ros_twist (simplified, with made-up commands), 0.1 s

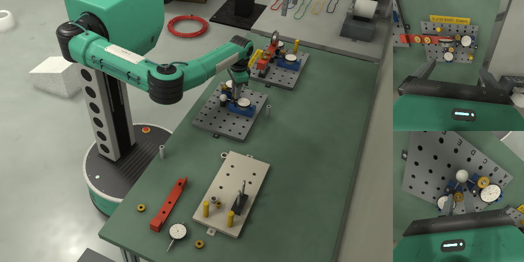R 532 82 87, -1 0 -100, -73 69 1, 25. L 551 502 272, 0 0 -100, 0 100 0, 110. Base. Camera 1019 -975 1028, -38 60 -71, 85 53 0

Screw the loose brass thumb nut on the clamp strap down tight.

right_twist: {linear: {x: 0.002, y: 0.006, z: 0.001}, angular: {x: -0.06, y: -0.03, z: -0.34}}
right_gripper: {position: 0.014}
left_twist: {linear: {x: 0.000, y: 0.000, z: 0.000}, angular: {x: 0.00, y: 0.00, z: 0.00}}
left_gripper: {position: 0.110}
cmd_vel: {linear: {x: 0.000, y: 0.000}, angular: {z: 0.00}}
